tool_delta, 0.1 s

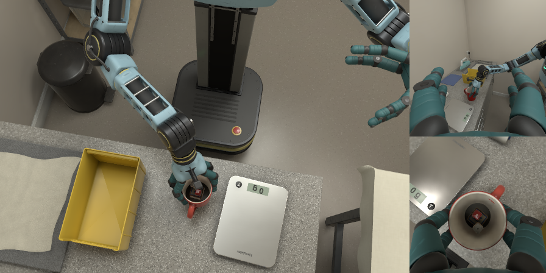R -25 989 165, 19 88 -44, -91 -1 -40, 66, tips 19 -41 131, 19 41 131, -19 40 131, -19 -41 131. L 294 625 295, -98 7 -19, -18 5 98, 112, tips 19 66 131, 19 -66 131, -19 -66 131, -19 66 131. Camera 1057, 0 95 30, 100 0 0

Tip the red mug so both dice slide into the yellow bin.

R501500499500500500485t500521497i501466492m501465491r501535492 L500499500500500500500
